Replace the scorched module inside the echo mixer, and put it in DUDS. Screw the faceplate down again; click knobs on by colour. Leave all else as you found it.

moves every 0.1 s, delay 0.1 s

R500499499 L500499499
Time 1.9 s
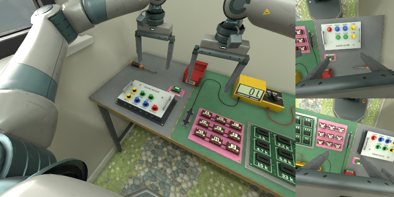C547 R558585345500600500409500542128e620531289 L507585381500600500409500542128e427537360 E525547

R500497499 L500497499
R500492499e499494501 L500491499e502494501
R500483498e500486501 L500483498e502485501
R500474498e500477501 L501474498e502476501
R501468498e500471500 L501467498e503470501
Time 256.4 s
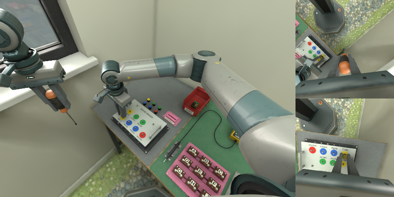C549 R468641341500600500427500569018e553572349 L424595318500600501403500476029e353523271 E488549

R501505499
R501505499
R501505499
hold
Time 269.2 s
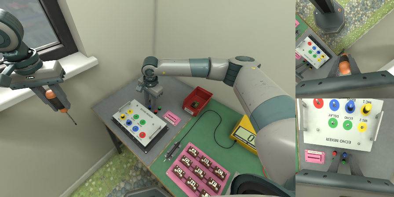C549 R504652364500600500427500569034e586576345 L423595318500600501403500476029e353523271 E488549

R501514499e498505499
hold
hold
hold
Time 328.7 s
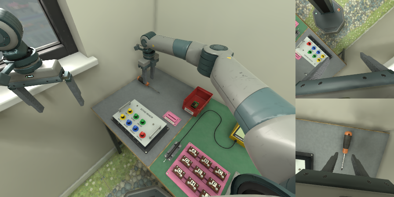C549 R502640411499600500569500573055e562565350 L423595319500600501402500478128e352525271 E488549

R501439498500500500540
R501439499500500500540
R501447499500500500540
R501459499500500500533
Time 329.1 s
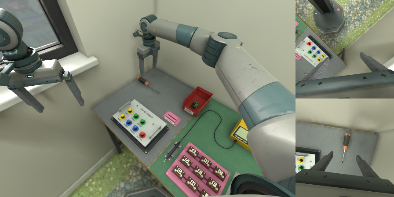C549 R501621411499600501569500573113e563554351 L423595319500600501402500478128e352525271 E488549

R501474498 L501499500
hold
R501494499
hold
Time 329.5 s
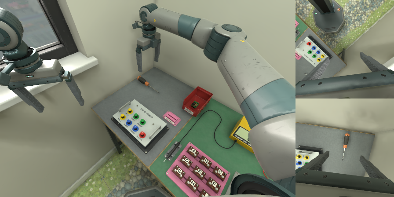C549 R501615411499600500569500573128e563551351 L423595320500600501402500478128e352525271 E488549

hold
hold
hold
hold
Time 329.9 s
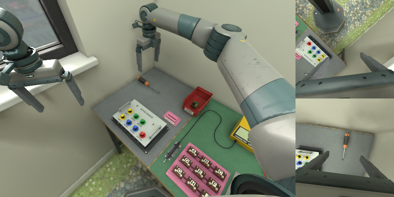C549 R501615411499600500569500573128e563551351 L423595320500600501402500478128e352525271 E488549

hold
hold
hold
hold
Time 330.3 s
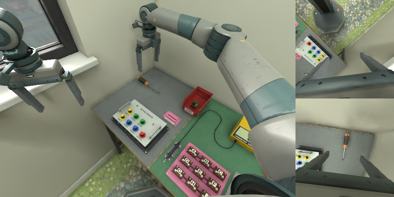C549 R501615411499600500569500573128e563551351 L423595320500600501402500478128e352525271 E488549

done
